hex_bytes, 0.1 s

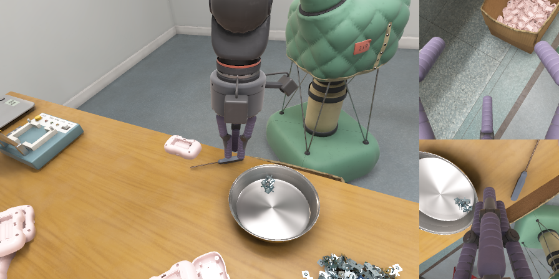R -1 336 325, -11 99 -11, -80 -2 59, 13. L 694 316 496, -73 62 -29, -45 -13 88, 102. Camera 1171, -10 68 73, 99 14 0

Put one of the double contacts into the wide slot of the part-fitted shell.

81877982A81E7FE719DEE800800800800800800001
